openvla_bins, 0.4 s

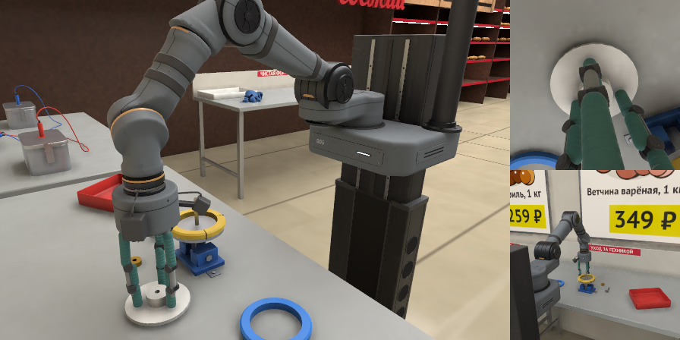R -173 216 630, 0 94 34, -85 -18 50, 51. Base. Camera 444, 1 -94 -34

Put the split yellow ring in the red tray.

129 97 117 128 126 127 182 128 128 128
